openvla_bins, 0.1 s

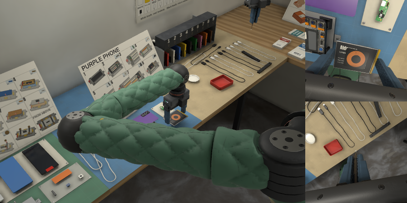R 476 -384 1550, 0 77 63, 93 -23 28, 9. L 97 59 1405, 0 78 63, 72 -44 54, 89. Base. Camera 994, 0 -77 -64

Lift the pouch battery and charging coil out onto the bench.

128 128 128 128 128 128 1 133 130 134 128 128 128 201 128 128 128
